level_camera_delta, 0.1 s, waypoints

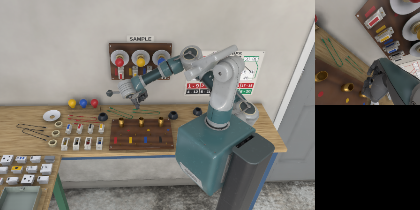R -62 913 1137, 28 96 5, 11 -9 99, 7, tips 17 31 106, 18 63 108, 6 44 74, -10 40 66, -21 39 59. Base. Camera 1916, 2 63 78, 100 -3 0

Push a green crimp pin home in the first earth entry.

R488581556502487497501t500500500i500500500m500500501r500500499l500500500 B499499500
